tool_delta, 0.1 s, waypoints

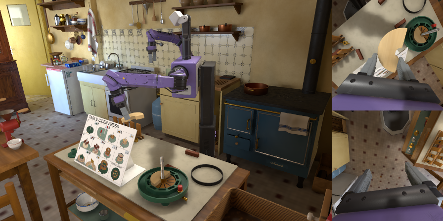R -123 307 2016, 0 100 0, -25 0 -97, 94. L -223 461 1179, 28 96 3, 8 0 -100, 56. Base. Camera 794, -1 35 94, 100 4 0

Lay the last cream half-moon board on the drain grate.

R500500500500500500500 L500499499500501500490 B500500597
